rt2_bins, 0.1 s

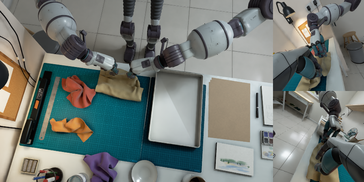R 526 -118 44, -1 3 -100, 13 99 3, 15, tips 21 40 153, 30 76 155, 5 75 154. L 534 18 59, 4 -28 -96, -38 88 -27, 0, tips 20 -49 154, 30 -60 154, 6 -62 155. Base. Camera 924 79 1038, -29 -3 -96, -14 99 1

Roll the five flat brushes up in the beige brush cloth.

0 129 127 127 127 127 132 214 128 130 128 128 127 128 128 127 128 128 128 128 128 128 128 255 128 128 128 128 128 128 128 128 128 128 128 128
